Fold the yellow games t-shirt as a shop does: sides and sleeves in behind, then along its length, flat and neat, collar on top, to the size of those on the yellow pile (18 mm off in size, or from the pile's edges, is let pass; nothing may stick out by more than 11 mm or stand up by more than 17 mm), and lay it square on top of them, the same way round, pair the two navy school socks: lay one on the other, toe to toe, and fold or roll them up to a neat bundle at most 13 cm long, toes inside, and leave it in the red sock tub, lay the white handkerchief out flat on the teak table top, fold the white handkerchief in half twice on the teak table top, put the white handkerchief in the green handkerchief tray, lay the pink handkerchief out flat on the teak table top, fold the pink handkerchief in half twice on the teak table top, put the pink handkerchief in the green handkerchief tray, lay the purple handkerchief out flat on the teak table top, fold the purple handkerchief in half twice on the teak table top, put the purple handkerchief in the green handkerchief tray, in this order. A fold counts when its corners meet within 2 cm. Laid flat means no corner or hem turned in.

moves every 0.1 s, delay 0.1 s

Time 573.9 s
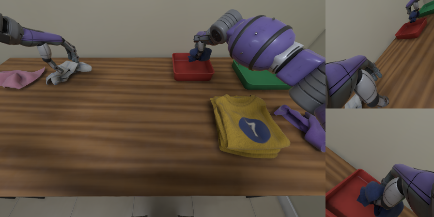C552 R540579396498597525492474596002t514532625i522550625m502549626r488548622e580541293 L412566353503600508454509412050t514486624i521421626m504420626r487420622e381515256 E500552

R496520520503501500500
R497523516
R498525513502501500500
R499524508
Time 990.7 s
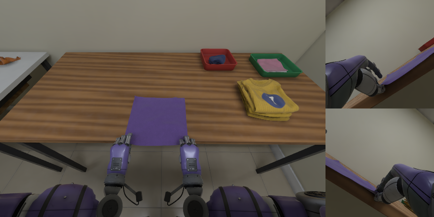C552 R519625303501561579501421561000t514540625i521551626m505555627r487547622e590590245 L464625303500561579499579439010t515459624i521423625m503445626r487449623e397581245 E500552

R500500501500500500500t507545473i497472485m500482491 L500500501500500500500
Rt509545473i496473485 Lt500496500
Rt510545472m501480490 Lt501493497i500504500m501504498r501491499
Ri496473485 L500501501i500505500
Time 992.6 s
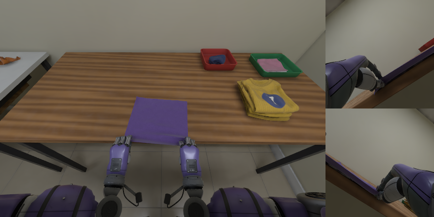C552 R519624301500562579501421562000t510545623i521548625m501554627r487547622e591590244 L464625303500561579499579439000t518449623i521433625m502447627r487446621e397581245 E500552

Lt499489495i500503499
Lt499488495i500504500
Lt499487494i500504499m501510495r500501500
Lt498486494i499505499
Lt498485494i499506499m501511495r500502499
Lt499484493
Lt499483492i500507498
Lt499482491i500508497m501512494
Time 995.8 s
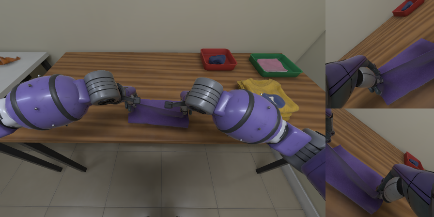C552 R520603326500600495504505600000t510548623i522548625m502554627r487547622e587574274 L468603332499600494491494401000t521439620i521429625m505463620r488449621e397555275 E500552

R501505519491500500500 L501505522491501501500
R502507519492500500500 L501507522492501501500r500501499
R502510518492501500500 L502509522493500501500r500503499
R502511518493501500500 L502511521493500501500t501471479
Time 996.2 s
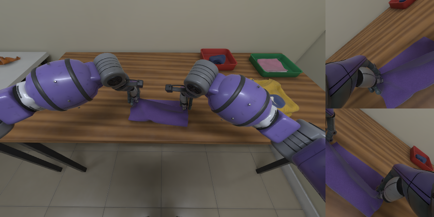C552 R521605334499598481505519598000t510548622i522548625m502554627r487547622e583572279 L468606341498598481489481402000t521439620i521429625m505463620r488449620e404553282 E500552

R502511518493501500500 L501511521493501501500
R502511517493500501500 L501511520493501501500r500498501
R502511514494500501500 L501510517494501501500
R503510511496500500500 L501509513495500501500
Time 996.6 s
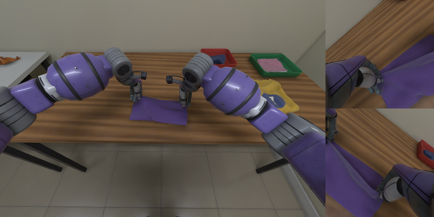C552 R521610341498595470505530595000t510548622i522548625m502554627r487547622e578571283 L469610349496595470488470405000t521439620i521429625m505463620r488451620e412554287 E500552

R502508509497500499500 L500507510r500500499
R501506506 L500504507499500500500
R501504503 L500502504r500502499
L500501502r500501500
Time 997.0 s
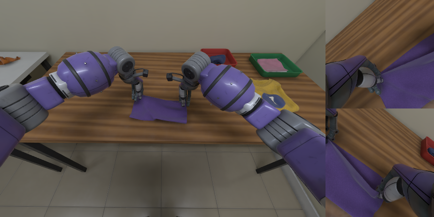C552 R521612344498594466505534594000t510548622i522548625m502554627r487547622e575570285 L470613353496594466488466407000t521439619i521429625m505463620r488450619e418554290 E500552

hold
Lr500501500
hold
R501502501 L499501500r500500501
R501503503499501500500 L499503501r500498501
R500505506 L499505502499499501500r500497501
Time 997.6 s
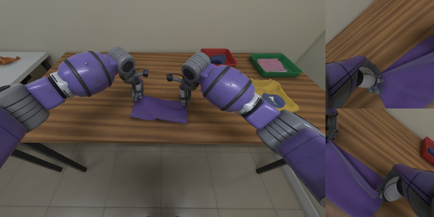C552 R522613344498594466505534594000t510548622i522548625m502554627r487547622e574570285 L470613353496594466488466407000t521439619i521429625m505463620r488452619e418554290 E500552

R501507509498500500500 L499507502r499497501
R501509510498500500500 L499508502r499500500
R501510509498500500500 L500509502r500502499
R501511508498500500500 L499509502r501501500
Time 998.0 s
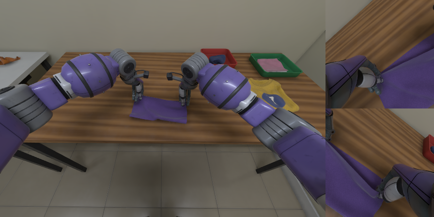C552 R522615347498593463506537593000t510548622i522548625m502554627r487547622e572570286 L469615354496594466488465407000t521439619i521429625m505463620r487449621e419555291 E500552

R501511507498500500500 L499509501r500499500
R500510506498500500500 L500508501r500499500
R501508505 L500506501
R501506503499500500500 L500505501r500502499
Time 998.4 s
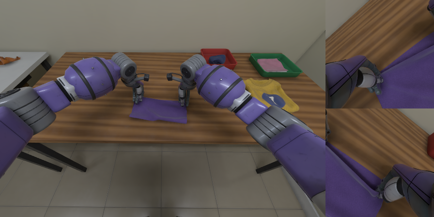C552 R522620350498592460506540591000t510549622i522548625m502554627r487547622e568570288 L469619355496594466488465407000t521439619i521429625m505463620r488449620e421557291 E500552

Lr500503499
hold
R500500500 Lr500499501
Lr500497502
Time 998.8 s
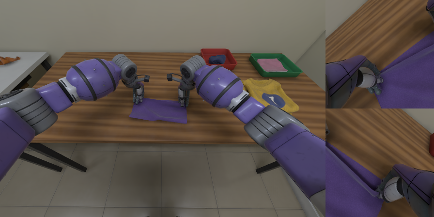C552 R522621351498591459505541591000t510549622i522548625m502554627r487547622e567570288 L469621355495594466489465407000t521439619i521429625m505463620r488452619e421557291 E500552

R500500501503500500500t510535478i496476486m503483490r500501500 L500500501503500500500t500475482i499525492m500501499r500496501
R500500502509500500500t508518490i498489494m503491494r500505500 L500499503508500499500t497493494i499520495m499492502r500494501
R500499502513500499500t505495500i499507501m501501497r500511500 L500499504511500499500t495517503i500514499m499485504r500491501e488500494
R500499502513500499500t504485502i500513501m499505498r500508499 L500499505510500498500t494527505i500511500m499482505r500491501
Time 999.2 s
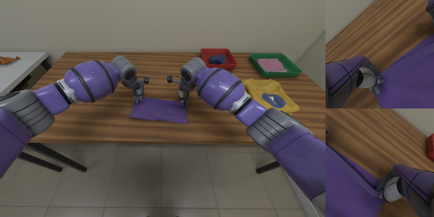C552 R522622352498594467506533594000t511548622i522549625m504557628r487550622e569571286 L469620356496596473488473405000t521441620i521430625m505459620r488446621e419558290 E500552

R500499503511500500500t505488503i499506500m500498498r500504500 L500499506509500498500t494524504i500513500m500483505r500497500
R501500504511500500500t506484503i499508499m500502499r500506500e510503494 L501500506509500499500t495523502i500504500m500483503r500497500
R500499503510500500500t501494501i499504500 L501499505509500499500t498509501i500499500m500492501
R500499501510500500500t500494500i500506500m500506500r501507500 L500500503509500499500t500504500i500494500m500496500r500495500
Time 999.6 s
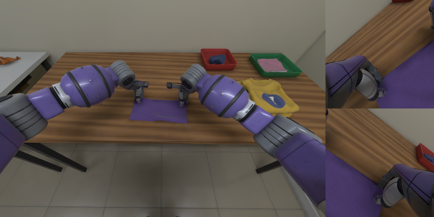C552 R522621354499599484506516599011t516533625i521559625m504559625r487559621e574573283 L470620359498599487488486402015t514470624i521442626m504437626r488440621e416559287 E500552

R500499501509500499500t499498499 L500499502508500499500i500494500r500496500
R500500501509500499500t499496500i500505500m500506500r500505500 L500499501508500499500t501502500i500494500m500498500r500495500
R500499501509500499500i500503500 L500499501508500499500i500496500m500497500r500496500
R500499501509500500500t500495500i500505500m500505500r500505500 L500499501507500499500t500504500i500496500m500496500r500496500
